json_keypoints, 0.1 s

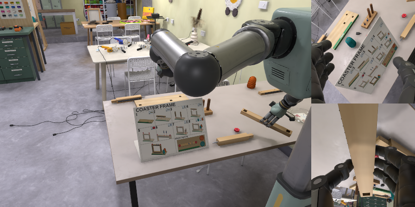R 339 -213 874, 40 17 -90, -58 81 -11, 30, tips 0 -23 144, 23 25 146, 0 24 146, -23 24 146. L 360 401 1219, 57 -47 -67, -80 -49 -34, 106, tips 0 63 145, 23 -61 147, 0 -61 147, -23 -61 147. Base. Camera -496 748 1594, 83 -26 -49, -29 -96 1
{"right": {"points": [290.6, -233.9, 981.7, 353.4, -233.4, 876.4, 324.1, -193.0, 871.1], "thumb": [0.0, -23.4, 143.5], "index": [23.0, 24.7, 145.9], "middle": [0.0, 24.5, 146.0], "ring": [-23.0, 24.3, 146.0]}, "left": {"points": [292.2, 457.7, 1299.6, 309.7, 370.1, 1197.6, 411.2, 432.0, 1239.9], "thumb": [0.0, 63.3, 145.4], "index": [23.0, -60.5, 146.9], "middle": [0.0, -60.5, 146.9], "ring": [-23.0, -60.5, 146.9]}, "base": [0.0, 0.0, 0.000]}

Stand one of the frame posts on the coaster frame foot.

{"right": {"points": [290.4, -233.8, 981.7, 348.9, -227.3, 875.7, 328.3, -198.8, 871.9], "thumb": [0.0, -0.4, 134.5], "index": [23.0, 12.4, 142.6], "middle": [0.0, 11.0, 142.0], "ring": [-23.0, 10.9, 142.1]}, "left": {"points": [320.5, 425.7, 1257.4, 337.3, 355.7, 1146.6, 430.7, 380.7, 1200.1], "thumb": [0.0, 56.9, 145.4], "index": [23.0, -49.5, 146.9], "middle": [0.0, -49.5, 146.9], "ring": [-23.0, -49.5, 146.9]}, "base": [0.0, -0.1, 0.000]}
